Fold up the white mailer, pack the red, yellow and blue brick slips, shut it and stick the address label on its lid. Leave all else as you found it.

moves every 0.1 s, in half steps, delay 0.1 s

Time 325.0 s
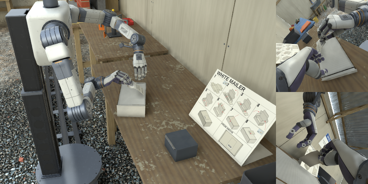C531 R488678578591535478538408510000t515542624i521553625m504553624r487548621l472551610e433675503 L499683605500600500491500600032t515477625i521430626m504429625r488429622l473427609e451619692

R500512500
R500518500
R498522500
R492524501
R488522501 L500500496
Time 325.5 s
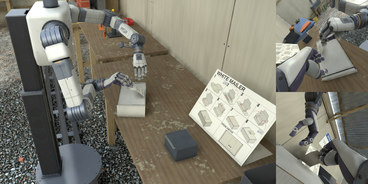C531 R488682578591535479538408510000t515542624i521553625m504553624r487548621l472551610e432675503 L499683605499600500491500600032t515477625i521430626m504429625r488429622l473427609e451619692

R484520500 L504504464
R486522500 L506510430e538502450
R488524501 L509514406
R490522499e479508506 L511512405
R490524499t503508497i499495498m500496497e471508505 L509516408
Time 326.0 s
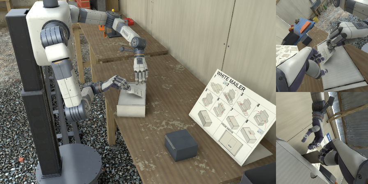C531 R485688579591535479538408510000t515542624i521553625m504553624r487548621l472551610e430676504 L500685591499600500491500600032t515477625i521430626m504429625r488429622l473427609e457620685

R490522501e471508505 L505520420
R492520501 L500530448
R496514502 L497538473
R498508500 L499538492
L500534498
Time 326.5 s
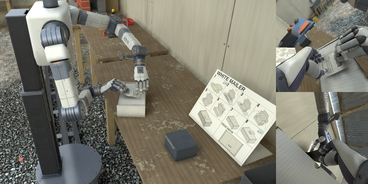C531 R483692578591535479538408510000t516542624i521554625m504552623r487548621l472551610e425678505 L501692577499600500491500600032t515477625i521430626m504429625r488429622l473427609e462624671

L498528500
R500500500 L498526500
hold
Rt501508497 L500518502m501500500
Lt501498499
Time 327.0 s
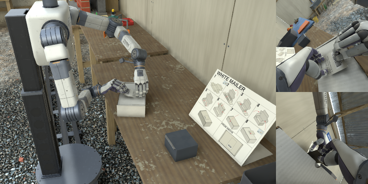C531 R483692579591535479538408510000t516542624i521554625m504552623r487548621l472551610e425678505 L501695577500600500491500600033t515478625i521430626m504430625r488429622l473427609e462627670

hold
Li500499500m500499501
Lt500496500
Li500498500
Rt500508497 Li500501500m500500501
Lt501492499i500503499m500501500
Rt500504499i500497499m500498499 L498510504t501491498i500504499
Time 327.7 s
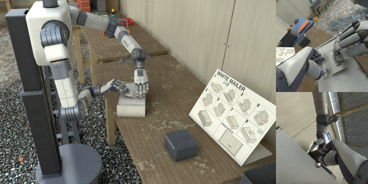C531 R483692579591535479538408510000t516542624i521554625m504552623r487548621l472551610e425678505 L501695577500600500491500600033t515478624i521430625m504430625r488429622l473427609e462627670

R502498500t501500500i500499500m500499500 L494496503t501492499
R502496500500502500500t500498500i500502500m500502500r500502500l500502500 L486486502500500500500i500501500
R502496500t500496500i500504500m500505500r500505500l500505500 L478480501t499505501i500496501m500498501e500480516
R502496500t500488500i500510500m500512501r500517500l500512500 L471486503
R502496500t499478500i500516500m500517502r500521501l500522500 L471498503m500499500
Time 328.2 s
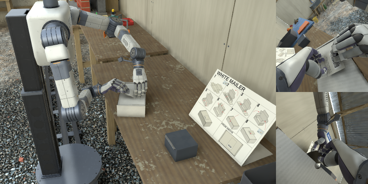C531 R483692579591535478538408510000t516539624i521556625m504554623r487550621l472553610e425678506 L499693577500600500491500600025t516472623i521433625m504431625r488429622l473427609e462626672

R502494498t499478499i500514500r500515500 L480510502
R504496498t499483499i500508500m500508501r500510500 L490520499
R502498498t499490499 L496526500
L498526500
L500524502
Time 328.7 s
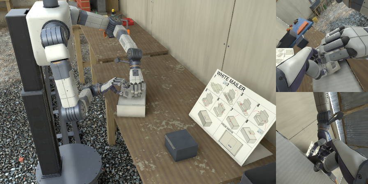C531 R484690579591535478538408510039t516518623i521572625m504572625r487572621l472574610e425678505 L494695577500600500491500600031t515477624i521430625m504430625r488429622l473427609e461626673

R498504500t498495500 L500524502
Rt498496500
Rt498497500 Lt500499501i500498501
R496504500t498498500 Lm499499501
R492504499t498499501
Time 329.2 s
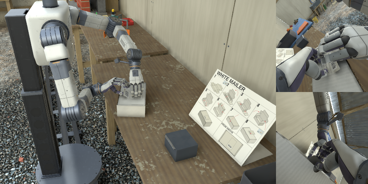C531 R484690579591535478538408510040t515517624i521572625m504572625r487573621l472575610e425678505 L494696577500600500491500600032t515477624i521431625m504431625r488429622l473427609e461626673

R486504500 Lm500498501
R482504500t498500500 Li500497500m500498501
R480504500t498500500 Lt499499500
R478502501t498500500
R476502501t498499500
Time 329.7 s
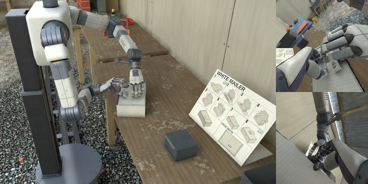C531 R482690579591534478537408510037t515520625i521572625m504572625r487573621l472575610e424678505 L494696577500600500491500600032t516477625i521430625m504430625r488429622l473427609e461626673

R482500500 Li500497501
R484500500 Lm500497502
R482498500t501501500
R480500502e474504499 Lt499498501
R478500501t501502500e466504498
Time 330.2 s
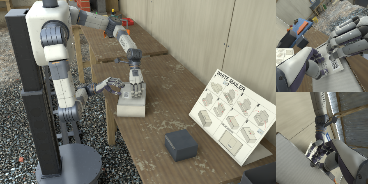C531 R476690579591535478538408510038t514519625i521572625m504572625r487573621l472575610e421678505 L494695577501600500491500600032t515477624i521430625m504430625r488429622l473427609e461626673

R484500500e470504498 Lt499498500i501498500
R492500499t501501500
Lt498499499
hold
Lm500496502
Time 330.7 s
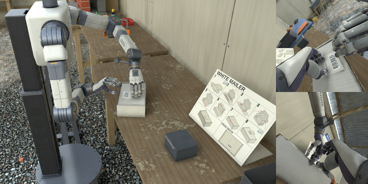C531 R472690579591535478538408510036t515521625i521572625m504572625r487573621l472575610e416679505 L494695577501600500491500600033t515477625i522428625m504430625r488429622l473427609e461626673

L504502500500500500500i500500501
hold
Li499501500
Lt501500500m500497501
Lt501501500i500501499
hold
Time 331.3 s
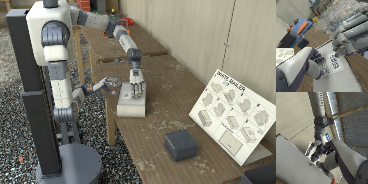C531 R472690579591535478538408510036t515521625i521572625m504572625r487573621l472575610e416679505 L495695577501600500491501600031t514476624i521429626m504430626r488429622l473427609e461626673

R500502500 L498512500
R498500500 L496524502502500502500m500497500
L496528504
R500500500500498502500 L496528504
L496528504502502504500t501500501
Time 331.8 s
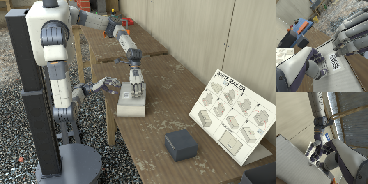C531 R471690579591535478538408510036t515521625i521572625m504572625r487573621l472575610e416679505 L495696577501600499490501600032t514477624i521429625m504429625r488429622l473427609e461627673

Lt502500501m500497502
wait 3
Li500501501
R504502498 Lt502500501
R506502499 Lt503500501
hold
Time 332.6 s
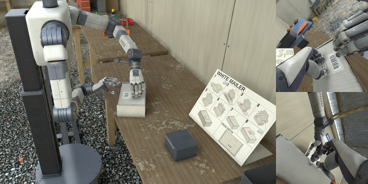C531 R471690579591535479538408511036t515521625i521572625m504572625r487573621l472575610e416679505 L495695577501600499491501600032t514477624i521430626m504430625r488429622l473427609e461627672

Li499500500
Lm501496502
hold
R499500494 L496522504t504500501
R486490478 L494504503
R472482462 L488490501i500499500
R465476452e471484452 L470486498
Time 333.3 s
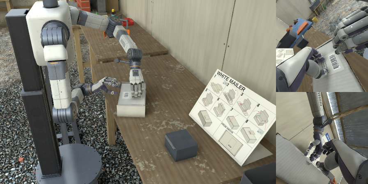C531 R470689576591536479538408511036t515521625i521572625m504572625r487573621l472575610e415679503 L494695577500600500491500600032t517476625i520430626m505428626r488429622l473427609e461627673

R464476445e458480447 L458490495t499500499i501500500m499500500
R471474436e465472439 L462506498t498500499m499503499
R480474429 L478520499m499503498
R487474426 L492528501t498500500
R491476424 L498526500t499500500
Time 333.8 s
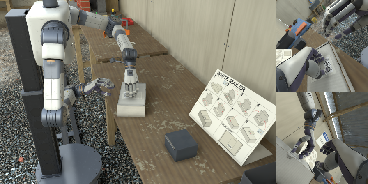C531 R463682562591536479539408511036t515521625i521572625m504572625r487573621l472575610e408673489 L487696577500600500491500600032t516477624i521430626m504429625r488429622l473427609e460626675

R489476424 L500524502
R492480431 Li500499500
R497488457e490474465 Lt499499500m501500501
L500518502i500498500m501499501e500502500
L498500504e502492504
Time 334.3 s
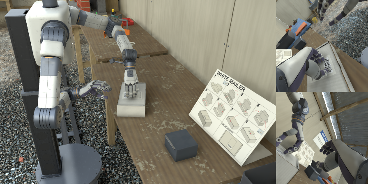C531 R460677547591536479538408511036t515521625i521572625m504572625r487573621l472575610e407662474 L487696576500600500491500600032t516478624i521431625m504431625r488429622l473427609e460627675

L492486503
L478484501
R500500500 L468490500
L470506502
L484520502i500501500
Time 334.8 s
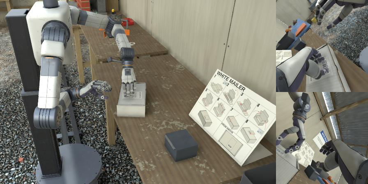C531 R461677547591536479538408510036t515521625i521572625m504572625r487573621l472575610e406663474 L482694577499600500491500600032t515476624i521429625m505429626r488429622l473427609e459625676

L494528501
L500526500
L500522502m499499500
hold
Lm499499501
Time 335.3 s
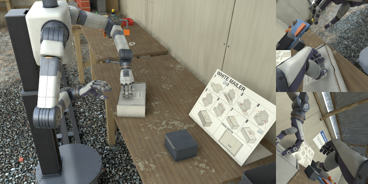C531 R460677547591535479538408511036t515521625i521572625m504572625r487573621l472575610e406662474 L481696577500600500491500600032t514477624i521430625m504431625r488429622l473427609e459627677

Lt501499500i500499500
Lm500498501
hold
Rt500498500i500502500m500502500r500502500l500502500 Lt501502501i500495501m500494502r500497500l499496500
Rt500486500i500514500m500514500r500513500l500514500 L500498504t501516500i500481500m500482501r500487500l499485500
Rt500483500i500517500m500516500r500514500l501514500 L499464506t502523500i500474500m500479502r500486501l500484500
Rm501513500r500513500 L497440522t501520499i500475498m501478500r500486500e499460528
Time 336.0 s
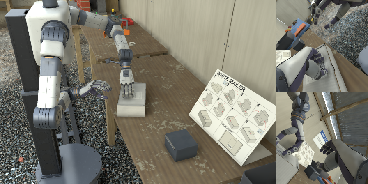C531 R460677547591535479538408511044t515517625i521576626m503577626r487577622l472580610e406663474 L481696577500600500491500600040t515481625i521425625m504427625r487424622l472421610e459627677

Rr500506500l501504499 L491430543t500506500i500494500m500491499
Rm500502500l500503499 L483440562t499499500i500504500m500500499l500498499
L482444570t499497500i500507501
L486452563m500503500
L490462549t500499500
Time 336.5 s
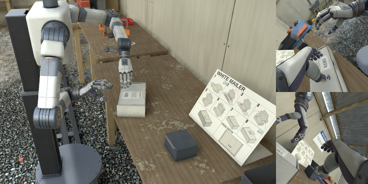C531 R461677547591535479538408511071t515504625i521589625m504589626r487590622l473591608e406663474 L478681588500600500491500600072t515497624i521409625m504409625r487411622l473411609e455617689

L492478529
L497490512
hold
hold
hold
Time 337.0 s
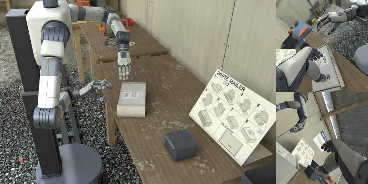C531 R461677547591536479538408511071t515504625i521589625m504589626r487590622l473592608e406663474 L477676595500600500491500600070t515496624i521410625m504410625r487411622l473412609e450614695

hold
hold
R498500500
R496500500
hold
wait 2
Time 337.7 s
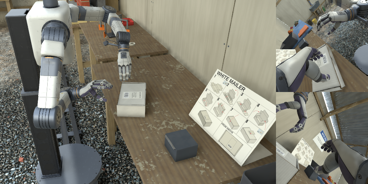C531 R460677547591536479538408511071t515504625i521589625m504589626r487590622l473592608e406662474 L477676595499600500491500600070t515496624i521410625m504410625r487411622l473412609e451614695

hold
hold
hold
hold
hold
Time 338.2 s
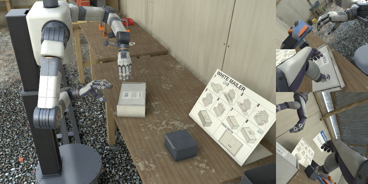C531 R460677547591536479538408511071t515504625i521589625m504589626r487590622l473592608e406662474 L477676595499600500491500600070t515496624i521410625m504410625r487411622l473412609e451614695

hold
hold
hold
hold
hold
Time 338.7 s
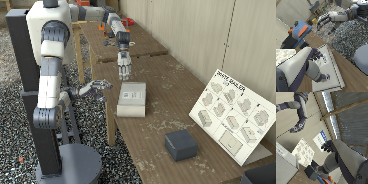C531 R460677547591536479538408511071t515504625i521589625m504589626r487590622l473592608e406662474 L477676595499600500491500600070t515496624i521410625m504410625r487411622l473412609e451614695

done
